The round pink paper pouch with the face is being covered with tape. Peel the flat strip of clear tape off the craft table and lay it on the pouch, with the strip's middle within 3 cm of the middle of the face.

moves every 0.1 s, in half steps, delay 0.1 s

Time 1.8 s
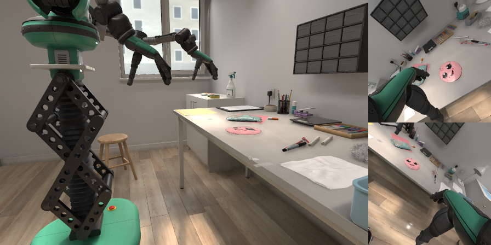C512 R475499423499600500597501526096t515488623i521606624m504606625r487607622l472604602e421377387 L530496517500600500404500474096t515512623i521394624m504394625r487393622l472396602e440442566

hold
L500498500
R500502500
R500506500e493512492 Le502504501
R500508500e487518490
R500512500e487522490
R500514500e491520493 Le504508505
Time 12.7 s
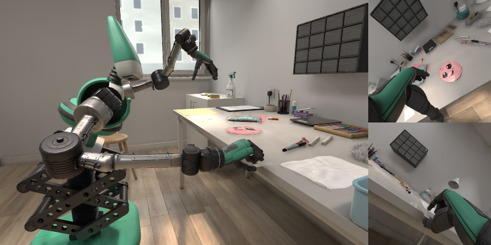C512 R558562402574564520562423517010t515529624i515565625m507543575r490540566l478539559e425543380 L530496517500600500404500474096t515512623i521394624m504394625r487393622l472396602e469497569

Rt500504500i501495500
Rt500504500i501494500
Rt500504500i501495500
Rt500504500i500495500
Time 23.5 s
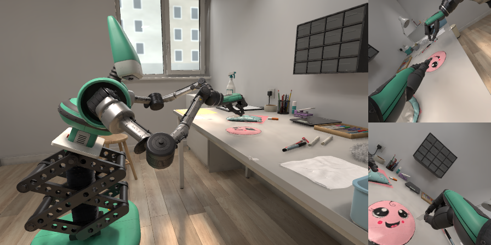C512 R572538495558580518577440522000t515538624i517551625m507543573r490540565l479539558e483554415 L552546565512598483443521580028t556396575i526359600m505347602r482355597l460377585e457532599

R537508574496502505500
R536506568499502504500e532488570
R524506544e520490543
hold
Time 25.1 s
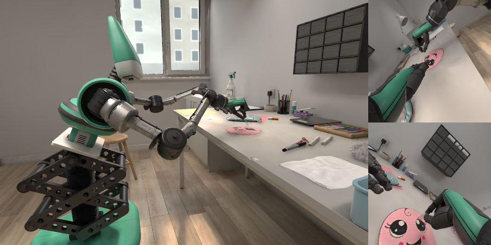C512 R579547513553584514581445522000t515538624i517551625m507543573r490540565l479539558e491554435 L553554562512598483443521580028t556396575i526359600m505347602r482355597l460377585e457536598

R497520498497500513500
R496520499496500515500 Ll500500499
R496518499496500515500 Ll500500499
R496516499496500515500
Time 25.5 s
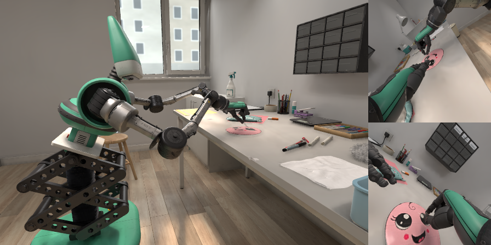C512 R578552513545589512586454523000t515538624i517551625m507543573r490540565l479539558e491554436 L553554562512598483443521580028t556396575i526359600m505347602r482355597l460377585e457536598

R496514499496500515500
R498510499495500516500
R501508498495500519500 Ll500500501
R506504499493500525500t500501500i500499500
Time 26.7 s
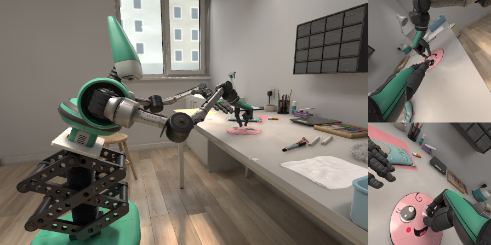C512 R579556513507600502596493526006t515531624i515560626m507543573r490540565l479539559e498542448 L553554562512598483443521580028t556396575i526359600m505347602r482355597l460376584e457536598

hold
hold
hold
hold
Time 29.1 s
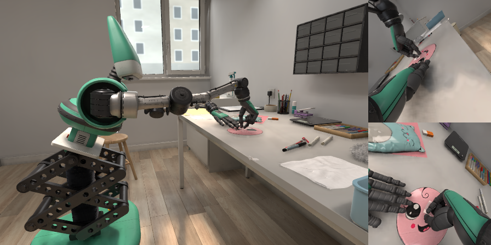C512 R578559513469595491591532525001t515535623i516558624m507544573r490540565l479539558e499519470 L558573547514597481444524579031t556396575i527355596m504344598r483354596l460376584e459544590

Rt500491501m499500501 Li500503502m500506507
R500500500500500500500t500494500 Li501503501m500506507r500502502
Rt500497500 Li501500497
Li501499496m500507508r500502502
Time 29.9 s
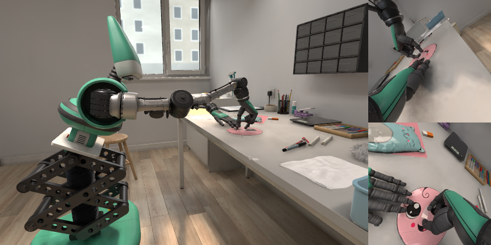C512 R578559513470595492591531525011t515528624i516563625m506544574r490540566l479539559e500522467 L558573546515597481444524579031t556396575i527356594m504344598r482354596l460376584e459544590

R502500501t500496501i499506501m500500501r500500501l500500501 Li499502503
Rt499488503l500500502 Li500501502m500511511
Rt499484504l500500502 Lm500511512
Rt499490501m500500501
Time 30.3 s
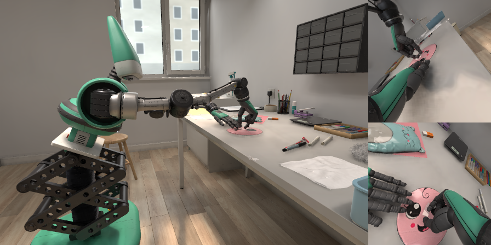C512 R578559513470595492591531526010t515529624i516564625m506544574r490540565l478539559e500522468 L558573546515597481444524579030t556396575i527357596m504345600r482355597l460376584e459544590

Lm501511512
Rt500498500 Lm501512512r501502503
Li499500501
Rt500502500 Lm501512513
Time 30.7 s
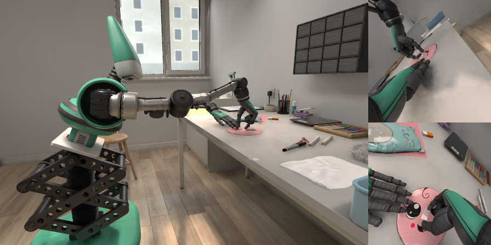C512 R578559513470595492591531526018t515522625i515566625m506544574r490540566l479539559e500522468 L558573546515597481444524579030t556396575i527357597m504345600r482355598l460376584e459544590

R502504501t501503500 Lm500513513r501500500
Rt501504499
R500506500 Lr500500499
R501504498t500503499 Li501500500m500514513
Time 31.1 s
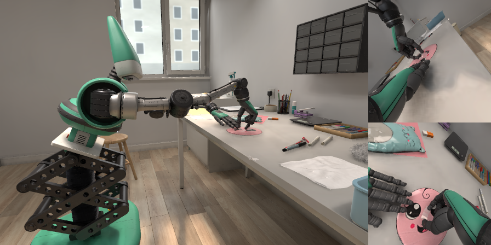C512 R578560513470595492591531526015t515525625i515566625m506544574r490540566l479539559e500522468 L558573546515597481444525579030t556396575i526356597m504345600r482355598l460376584e459544590

Li501500499
R502500501t500502500 Lm500514513r501500499
Lr501500498
Li500501500m500513513r501499496
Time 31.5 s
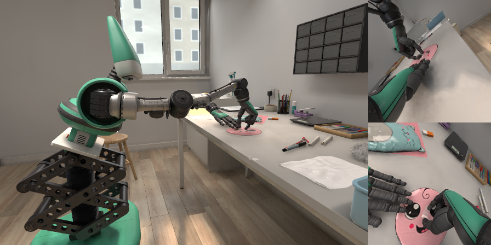C512 R578560513470595492591531526013t515527624i515566625m506544574r490540566l479539559e500522468 L558573546515597480444525579029t556396575i527357598m504346601r482356599l460376584e459544590

R503502502 Lr501497495
R506502502499500504500t499500500 Li500501499r500496492
R504504501498500509500 Li500500499r499499499
R500502500 Li500500498r499502503
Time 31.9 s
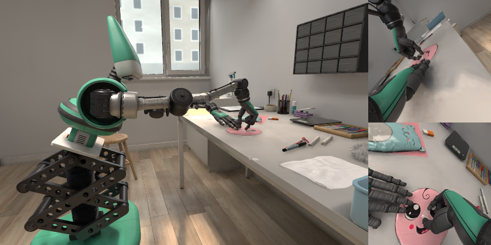C512 R578560513468594491591533525012t515528624i515566625m506544574r490540566l479539559e499520470 L558573546515597480444525579029t556396575i527357598m504346602r483353593l460376584e459544590

Rt500500501 Li500500498m500514513r500502504
Li500500497
Rt500499501 Li501499495
Li501497494
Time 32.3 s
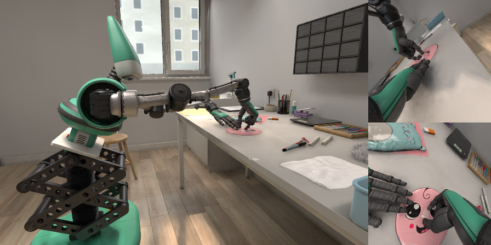C512 R578560513466594491590535525012t515528625i515566625m506544574r490540566l479539559e498515473 L558573546515597480444525579029t556396575i526357598m504346601r482355597l460376584e459544590

Rt500499500i499501501 Li500499499
R501504498t500500499
Li499502504
Ri499502500
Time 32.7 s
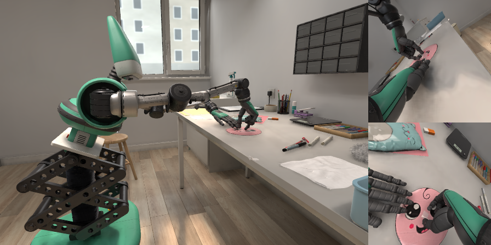C512 R578560513466594491590535525012t515527625i515565625m506544574r490540566l479539559e498516473 L558573546515597480444525579030t556396575i527356595m504346601r482355597l460376584e459544590

Li500500501
Lm501515514
Rt500499500i499504501
Rt500496500i499507501
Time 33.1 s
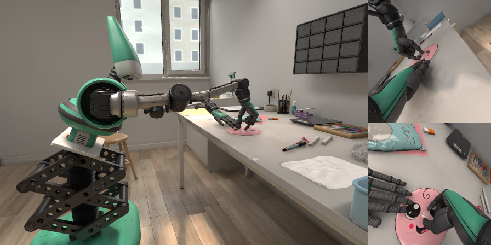C512 R578560513466594491590535525012t515527624i515565625m506544574r490540566l479539559e498516472 L558573546515597480444525579030t556396575i527356597m504346601r482355597l460376584e459544590

R497502498498500499500t501498500i500505501 Lm501515515
R494502498500500497500t501493500i500511500
R492502497t500498500i500506500
R492502497501500496500t500492500i500511500 Lm500516515
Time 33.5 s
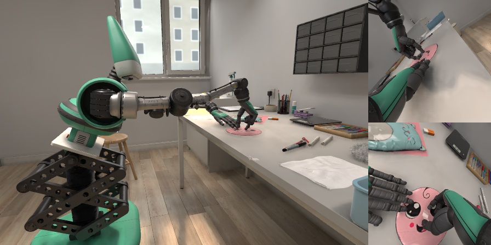C512 R577560513468594491591533525019t516523624i515570625m506544574r490540566l479539559e499520469 L558573546515597480444525579030t556396575i527356597m505346601r482355597l460376584e459544590

R492502497502500494500t499495500i499508500
R492504497502500494500t499489500i499513500
R491504498501500496500t499497500i499509500 Lm500516514
R492504497501500496500t500496500i500512499
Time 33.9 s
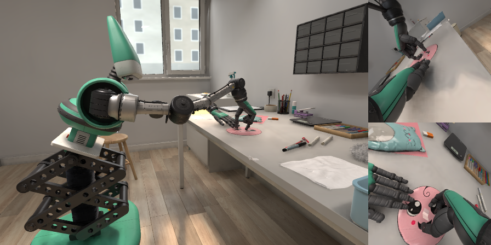C512 R576560512472596492592529526031t515515624i515578625m506544574r490540566l479539559e500528463 L558572546515597480444525579030t556396575i527356597m504347602r482355597l460376584e459544590

R492504497501500496500t501500500i500509499
R492504497502500494500t500495500i500512499e501520473
R493504499501500496500t500496500
R496504499i500505500
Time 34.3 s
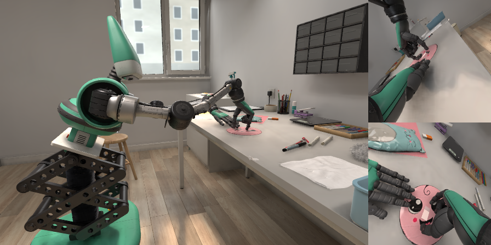C512 R574560512477597493594524526039t515512624i515589624m506544574r490540566l479539559e500532459 L558573546515597480444525579030t556396575i527356597m504346602r482355597l460376584e459544590

R497504500500500500500i500501500
R500504500i501497501
Ri501495501
Ri501493501 Lm501516515
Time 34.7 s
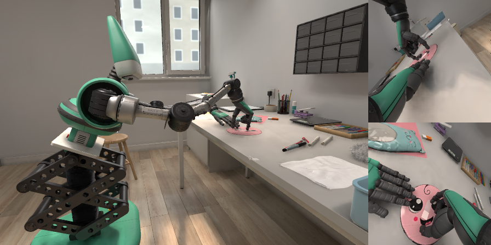C512 R574560512478597494594523526043t515510624i515592624m506544574r490540566l479539559e500534457 L558573546515597480444525579030t556396575i527356597m504346601r482355597l460376584e459544590

Ri500493501
Ri500493501
Ri501493501
Ri501494500
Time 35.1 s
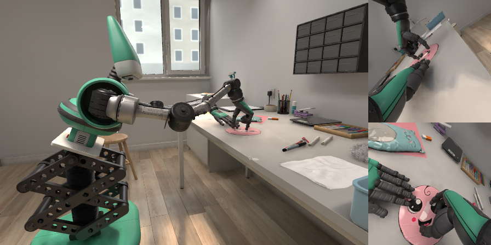C512 R574560512478597494594523526040t515510624i514586625m506544574r490540566l479539559e500534457 L558573546515597480444525579030t556396575i527356597m504346601r482355597l460376584e459544590

Ri501495500
hold
hold
Ri501498500 Lm500517515
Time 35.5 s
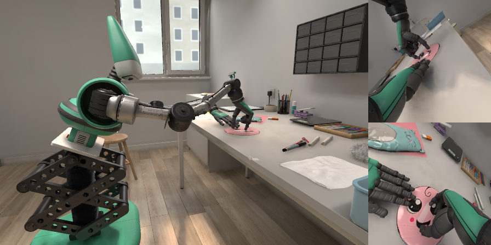C512 R574560512478597494594523526038t515510624i515582625m506544574r490540566l479539559e500534457 L558573546515597480444525579030t556396575i527356597m505346601r482355597l460376584e459544590

hold
Ri501500500
hold
Ri500501500
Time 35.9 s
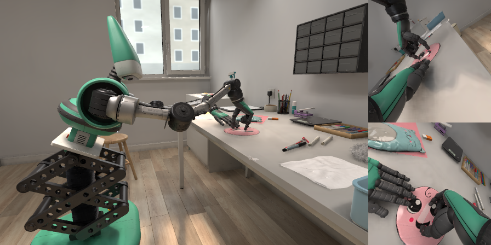C512 R573560512477597494594524526037t515510624i516581625m506544574r490540566l479539559e500534457 L558573546515597480444525579030t556396575i527356597m504347602r482355597l460376584e459544590

R502500501 L498516503m501516515
R502494501i500502500 L498512503
R502486501 L498504503
R503480500 L498490503
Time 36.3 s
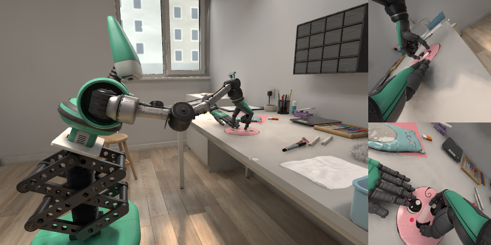C512 R574559512477597494594524526038t515510624i516583625m506544574r490540566l479539559e500533457 L558572546515597480444525579029t556396575i527356597m504347603r482355597l460376584e459544590

R497466498502500494500i499501500 L495472509
R490446497505500481500 L494452518
R475430493506500472500 L492436534m500506505
R457422490509500469500 L486426547m499493494
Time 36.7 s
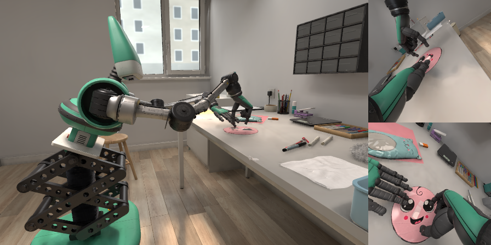C512 R573551512486599496595515526039t515510624i515584625m506544574r490540566l479539559e501533455 L558565549513598482443522579022t556396575i527356597m505362616r482355597l460376584e460541591

R441426485509500469500 L484432561m499487488
R429438481509500469500 L480442568m499487488
R441460485506500476500 L485462552
R471484492 L492484527
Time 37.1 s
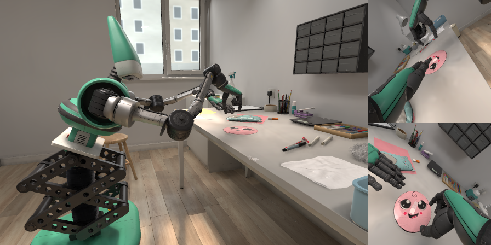C512 R562536509508600502596491526039t515510624i515584625m506544574r490540566l479539559e499539444 L554552561513598483443521580029t556396575i527356597m504348604r482355597l460376584e458536596

Lm500499499
L502502501
R500500500500500500500 Lm500500499
hold
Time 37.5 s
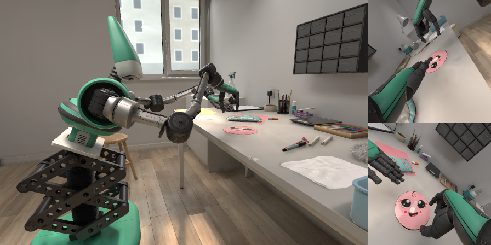C512 R561535508510599503596489526039t515510624i515584625m506544574r490540566l479539559e498541441 L554551563512598483443521580030t556396575i527356597m504346602r482355597l460376584e458535597

L498500499
hold
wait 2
Lm500500501
hold
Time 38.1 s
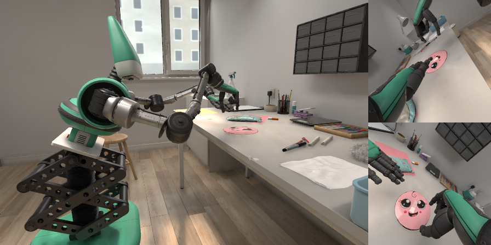C512 R560535508511599503596489526039t515510624i515584625m506544574r490540566l479539559e498541441 L554551562512598483443521580030t556396575i527356597m504347601r482355597l460376584e458535597

hold
hold
Lm500500499
hold
